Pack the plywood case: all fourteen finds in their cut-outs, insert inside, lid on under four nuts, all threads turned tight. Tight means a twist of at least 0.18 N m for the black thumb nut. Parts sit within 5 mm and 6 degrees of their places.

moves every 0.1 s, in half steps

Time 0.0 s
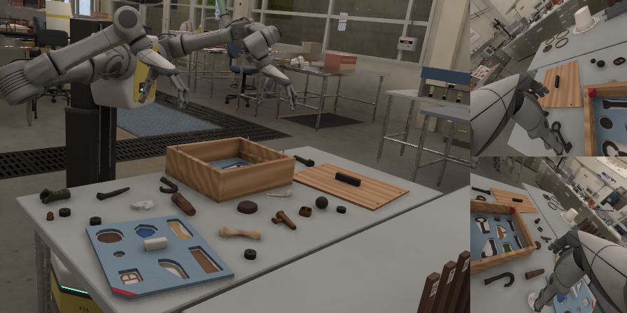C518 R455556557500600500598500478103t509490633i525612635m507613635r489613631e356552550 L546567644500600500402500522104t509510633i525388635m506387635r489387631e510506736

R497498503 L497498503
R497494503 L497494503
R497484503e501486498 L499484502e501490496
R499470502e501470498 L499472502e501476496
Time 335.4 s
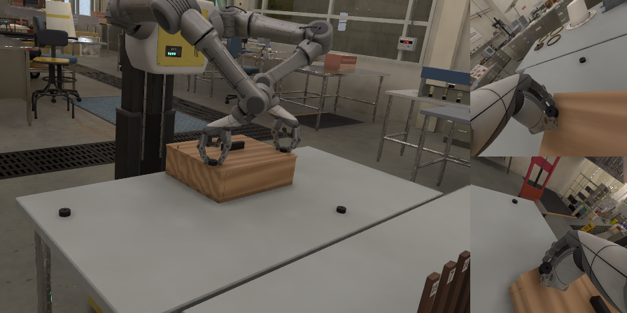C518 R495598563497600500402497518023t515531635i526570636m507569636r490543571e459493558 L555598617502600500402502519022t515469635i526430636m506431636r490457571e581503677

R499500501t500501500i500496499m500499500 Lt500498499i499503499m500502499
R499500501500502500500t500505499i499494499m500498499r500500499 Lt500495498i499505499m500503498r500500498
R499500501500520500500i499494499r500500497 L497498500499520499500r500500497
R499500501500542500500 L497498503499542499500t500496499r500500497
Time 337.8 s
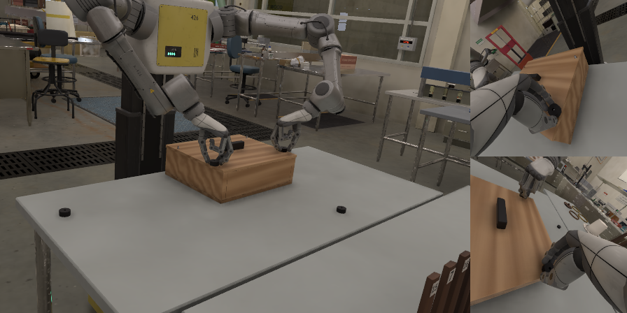C518 R495598564503600502600497494019t516535634i526566635m509575637r490544565e407490541 L555598617497600499600503492020t516466634i525427636m507432635r490456565e582497680

R495500493496614502500 L499500504503612500500t500498499i500507498
R493502493496614502500 L499500499501612499500
R490502491496616502500 L500498500503612497500t500497499m500499500
R488502489497616503500e581548511 L502498504502612494500e444482415
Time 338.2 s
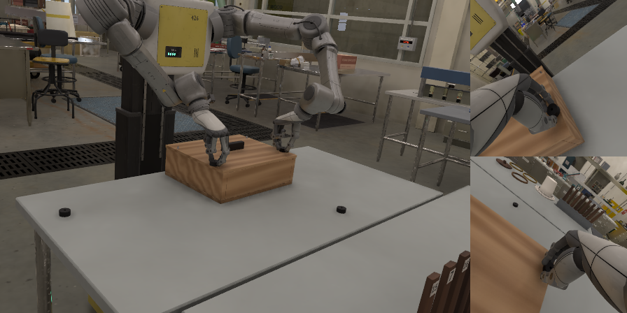C518 R496598565503600500572498431018t516536634i526563635m509576638r490544565e417499541 L554598616496600500571503429019t516466634i524426636m506435634r490456565e572498661

R485502490496614504500e586544518 L503498505501612496500m501498500
R482502490495604506500i500504501e575534518 L508498509501600496500
R481502494495586506500e559530518 L510496509501582496500t500498500
R483500495498552506500 L513496509501550496500i501506499
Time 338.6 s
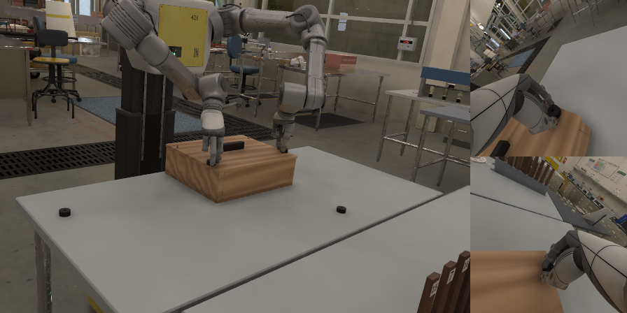C518 R496598564502600498506498400013t516535634i524555632m508574637r490544565e432506545 L553598616499600502505502400016t515469634i524430635m505442632r490456565e563491650

R489500498499522504500 Li501501500
Li500501500
hold
R491500498499502501500
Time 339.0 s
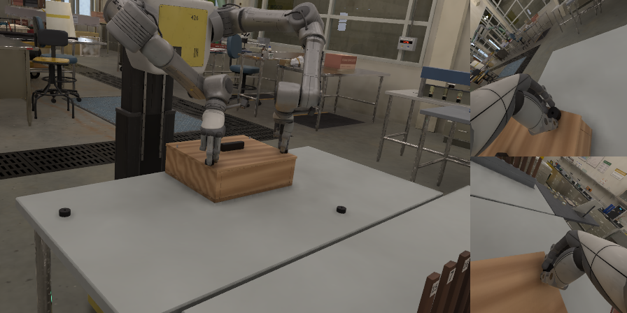C518 R495598563500600498491498400011t516535634i523553630m508572637r490544565e434507545 L554598616500600503489503401020t515473635i525433635m506440632r490456565e562491649

Rm499495498
Rt500501499
Rt500502499
R494500498t500502499
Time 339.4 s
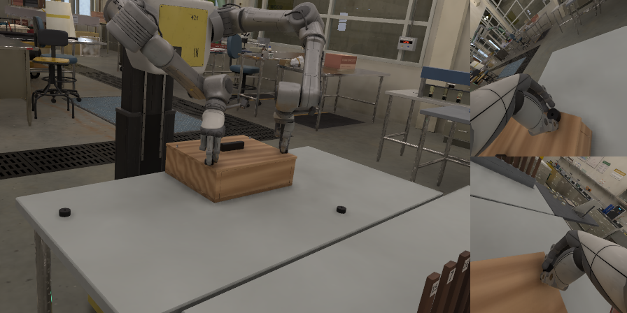C518 R495598563500600497490497400011t516534633i523553630m507572637r490544565e434507545 L555598617500600503489503401026t514476635i525433635m506434634r490456565e562490649

Rt500501500m499495498
Rt500502500i502510504m499494498 Lt502488498
hold
Ri501508504m500496499
R496496499t500501500i501504502m500498500 L500498503t501491498i500498500m500497501
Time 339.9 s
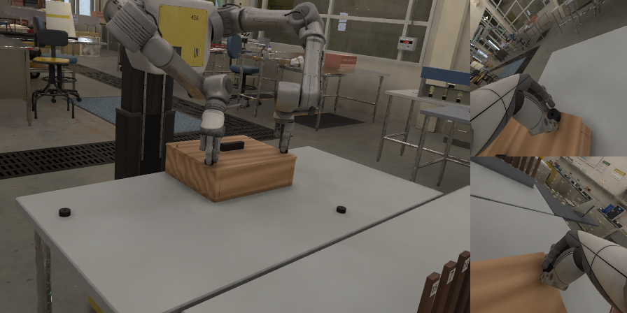C518 R495598563500600497490497401012t516534634i524553631m507571636r490544565e434507545 L554598617500600503489503401026t514476635i525433635m506434634r490456565e562490649

R496492499i500500499m500499500 L500492503i500499500m500498501r500501503
R496492499t500500499i500501500m500500499 L500492503t501495499i500494501m500494501r500501505
Rt500500499i500502500m500501499 Lt500499499i500491500m500491500r500501505
Rt500501499i500503501m500502500 Lt500502498i500489500m500489500
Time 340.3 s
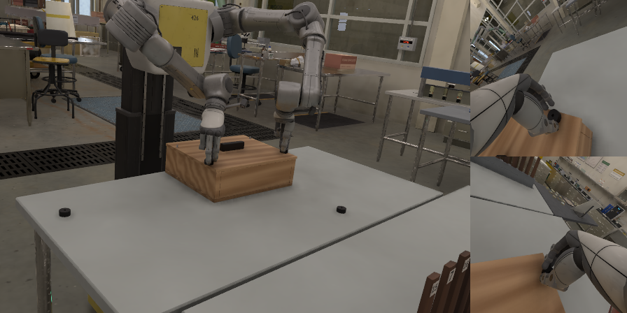C518 R495597563500600497490497401014t515531634i523552630m507570636r490544565e433506545 L555597617500600504489504401031t514477635i525430636m506430635r490457569e562490649

Rt500500499i500504501m500503500 Lt499505498i500489500m500489500
Rt499496500i501511502m500506500r500500501 Lt499507498i500490500m500490500
Rt499491500i502523504m500508499r500499503
Rt498489500i502525504m499509499r500499504 Lt500502500
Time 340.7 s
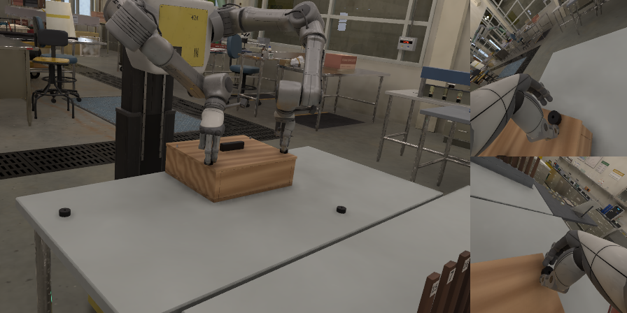C518 R494597563500600497490497401027t515527634i524564632m507577636r490544566e433506545 L555596617501600503490503401054t513485633i525415635m506415635r490457571e562490649

Rt498489501i501520503m499509500r500499504 Lt500500501
Rt499492500i500511501m500507500r500500503 Lt500499501
hold
Ri500502500m500501500
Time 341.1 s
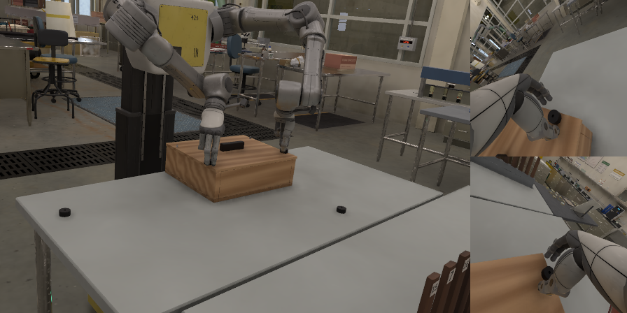C518 R494597563500600497490497401053t513516634i525585635m507586635r490543571e433506545 L555597617500600503490503401055t513485634i525414635m506414635r490457571e562490649

Rr500500501
Ri500501500
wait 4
R500498503 L499498504
hold
hold
R493500505 L501500499
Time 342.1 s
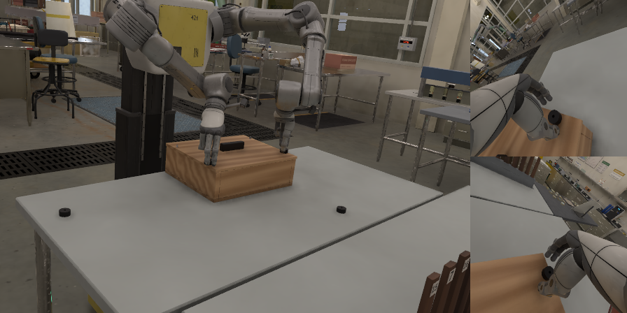C518 R495597563500600497490497401054t513515634i525586635m507586635r490543571e433506545 L555597617500600503490503401054t513485634i525414635m506414635r490457571e562490649

R489502506 L500504494
R486504506 L498506493
R488504505 L498504493
L498502496
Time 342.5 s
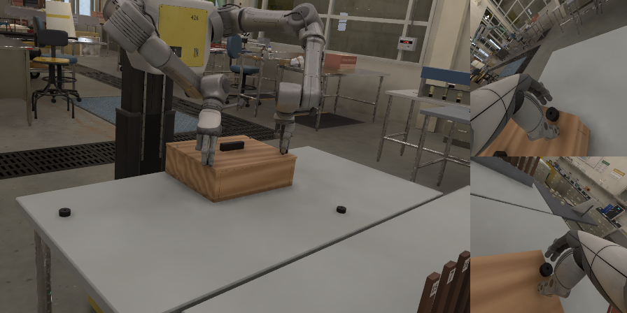C518 R492598564500600497490497401054t513515634i525586635m507586635r490543571e432507545 L555598615500600503490503401054t513485634i525414635m506414635r490457571e562491648

hold
hold
hold
Rt501503500i500497500m500496500 Lt501497500i500503500m500503500
R499498501500494500500t501505500i500495500m500495500 L499498501499494501500t501495500i500505500m500505500
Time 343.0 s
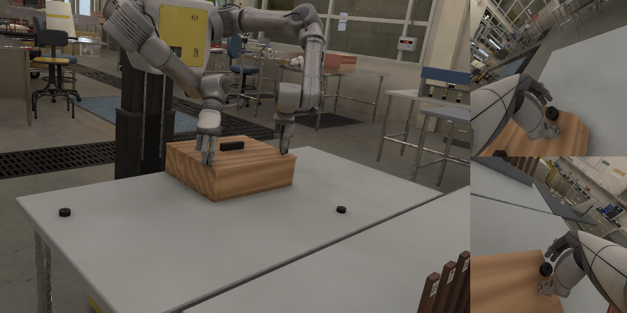C518 R492598564500600497490497401053t513516634i525585635m507585635r490543571e432507545 L555598615500600503490503401054t513484634i525415635m506414635r490457571e561491648

R499498501500468500500m500495500 L501498501499468501500
R499498501500438500500t501504500i500495500m500495500e458476487 L501498501500438500500t501496500i500505500m500505500
R497498500500410500500t500503500i500496500m500496500e440464484 L500498503500412500500t501496500i500504500m500504500
R496498502501394499500t500503501 L500498503500396500500
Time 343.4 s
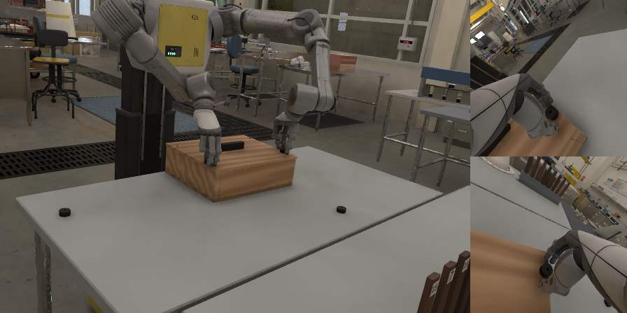C518 R492598564501600497539497408040t514522634i525578635m507578635r490543571e425503543 L555598615499600502538503408040t514478634i525422635m506422635r490457571e566495653

R496498502501388499500t500502500m500498499e404460484 L500500506500388500500t500496500i500502500m500502500
R496498502501386499500t501513498i500494499m500493498r500500498e412456491 L500498506499386501500t501487498i500507499m500506499r500499498e550516574
R496498502501386499500t502522495i499489498m500489497r500500497 L500498506497388500500t500499500i501500500m501500500r500500501
R497498500501386499500t500498501i500501501m500502501r500500501 L502498504497388500500m500499500r500500501
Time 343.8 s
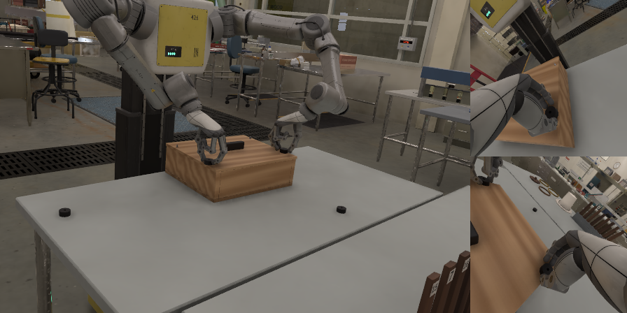C518 R492598564502600499594498465023t515531633i525570634m507570633r490543569e407494540 L555598615499600501594502465031t515472633i526425635m507424635r490457571e576498668

R497498497501388499500i501505501r500500502 L500500506499388501500
R500498494501388499500t498491501m500508502 L502498504499386501500i500499500
R500500497503386500500t499496500 L500500503499386501500
R499498499503388500500t500499500m500501500e538512499 L499498504496390502500
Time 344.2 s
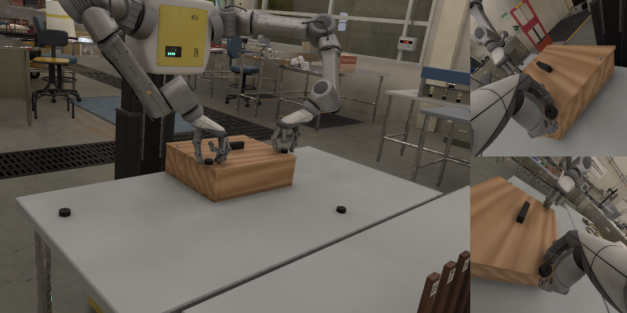C518 R492598564503600500594497535039t514523634i526577635m507578635r490543572e403492541 L555598615498600501594501535036t514476634i526423635m506423635r490457571e584497688

R499496499501400501500t500501500 L498496506497402500500
R499496499501418501500 L496496504497418500500
R500498500501452501500 L496496502497452500500
L499498501497482500500
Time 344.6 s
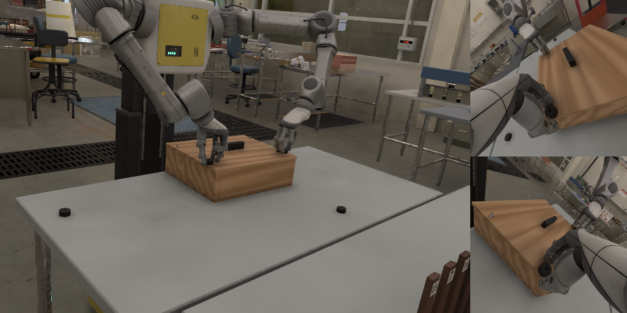C518 R492598564502600502559497581038t514523634i526577635m507578635r490543572e412493541 L555598615498600499559502581036t514476634i526423635m506423635r490457571e587494700

L497498500
R497498500500500500500t500502500i500498500m500498500 Lt500499500i500501500m500501500
Rt501505500i500495500m500495500 Lt501496500i500504500m500504500
Rt501505500m500495500
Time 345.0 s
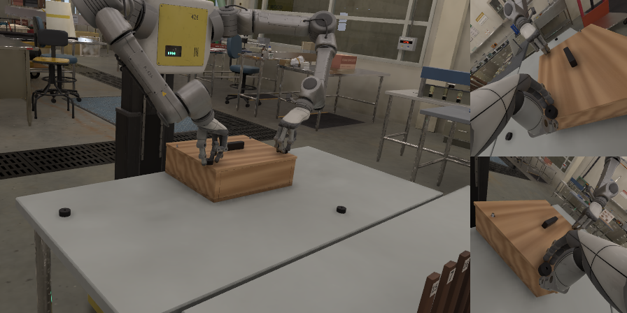C518 R492598563501600502558497581034t514525634i526575635m507576635r490543572e413493541 L555598615498600498559503581034t514474634i526424635m506424635r490457571e587494700

Rt501505500i500495500m500495500 Lt501496500i500504500m500504500
Rt501504500i500495500m500495500 Lt500497500i500504500m500504500
Rt500499500i500495500m500495500 Lt500497500i500504500m500504500
Rt500499500i500495500m500495500 Lt500497500i500504500m500499500
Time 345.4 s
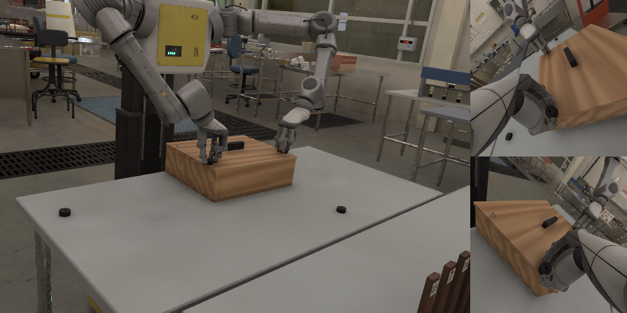C518 R492598563501600502558497581024t515528634i526569636m507569636r490543572e413493541 L555598615498600498559503581024t515469634i526429635m506428635r490457571e587494700

Ri499500500m500495500 Lt501497500i499500500
Rt501509498i499496499m500497498r500500499 Lt500497500i500499500
Rt502524493i498489496m500490495r500500497 Lt501497500
Rt504537485i497482493m499484491 Lt501497500
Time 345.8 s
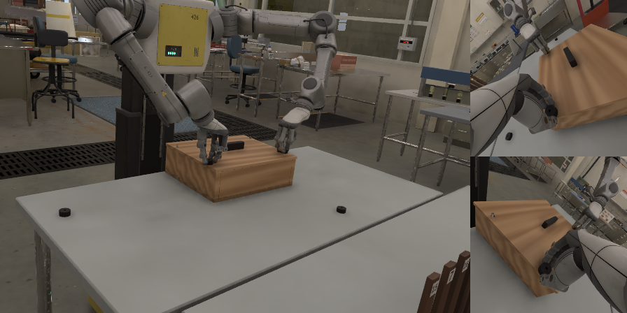C518 R492598563501600502558497581020t515531634i526567635m507567635r490544570e413494541 L555598615498600498559503581024t516467634i526428636m506426635r490457571e587494701

Rt504539483i497481492m499482491r500500497 Lt501491497i499506498m500505498r500500499
Rt503532488i497484494m499485493r500500497 Lt501483494i498510497m500509497r500500497
Rt502527491i498486496m500487495r500500497 Lt501483494
R500496503500502500500t503531488i497484494m500485493r500500497 L499496501500502500500t502480493i498511497m500509497r500500497
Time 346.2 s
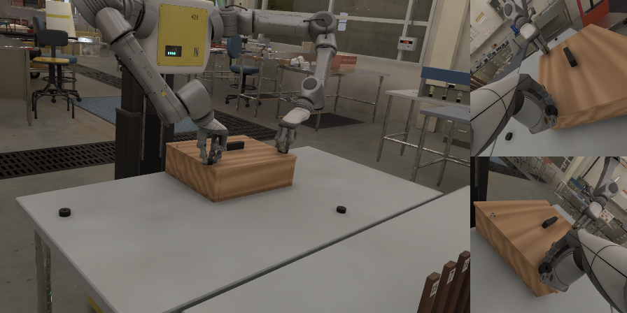C518 R492598563501600502559497581019t515531634i526567635m506567635r490544566e413494541 L555598615498600498559503581020t516465633i525430635m506428635r490457569e587494701

R499496501500510500500t503531488m500486494r500500497 L499496501500510500500t502476491i498512496m500511496r500500497
R499498501500518500500t503533487i497483494m499485493r500501497 L499498501499518499500t502475490i498513496r500500497
R499498501500526500500t503533487r500501497 L499498501499526499500t502475490i498514496m500512496r500500497
R499498501500532500500t503535485i497482493m499484492 L499496501500532500500t503471488i498516495m500514495r500500497
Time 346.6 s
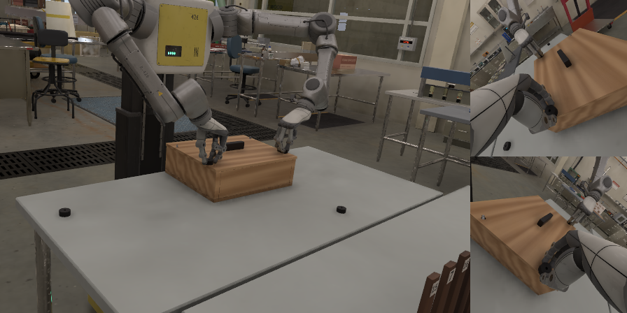C518 R492598563501600502570498572018t515531634i526566635m506566635r490545562e410493541 L555598615498600498570503571019t516464633i525430635m506429635r490456565e587495700

R499498501500534500500t504538483i496481492m499483491r500501498 L497496500501534501500t503468486i498518494m500516494r500499497
R499498501499534499500t504538483 L497498500500534500500t504465483i498520493m499517492r500499497
R497496503499530499500t504538483m500483492r499501499 L499498501500532500500t504464483
R499496501500526500500t504538483r499501499 L497498500501526499500t504464483r499499498
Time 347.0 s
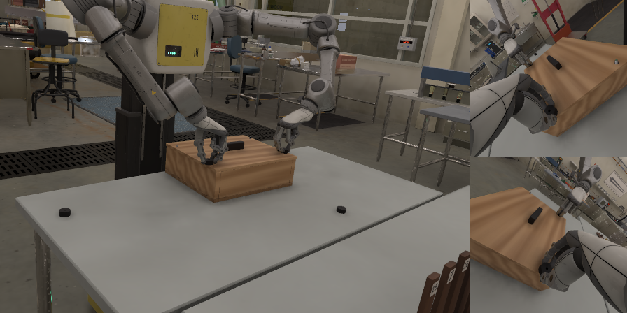C518 R492598563502600501584498555018t515532634i526566635m507566635r489546561e406492540 L555598615497600498584503554018t516464633i525431635m505430634r490455562e586497696

R499498501501516499500t503538483 L497496500501516499500t503465483
Rt503538483 Lt503465483m501516493r500498499
Rt503538483 Lt503465483
Rt503538483 Lt503465483
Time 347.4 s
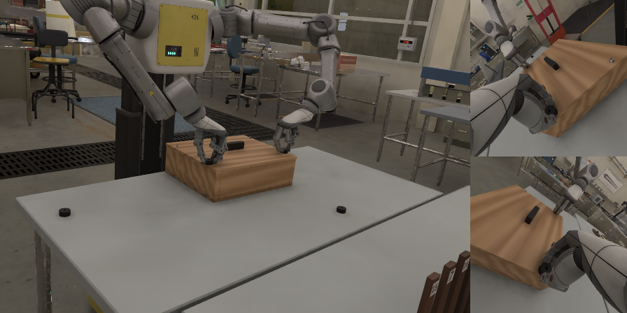C518 R492598563502600502586497551018t515531634i526566635m508566635r489546560e405493540 L555598615498600499586502551018t516464633i525431635m506429634r489454560e586497694

Rt502530489i497486495m498487494 Lt502473489i498515495m500512495
Rt500511497i499495498m499495498 Lt500490497i499505499m500504499
Rt500499500i500501500m501500500 Lt500501500i500499500m499500500
Rm501501500 Lm500499500
Ri499501500 Li500499500
R499498501t500500499m500500499 Lt500500499i500499500m501499500
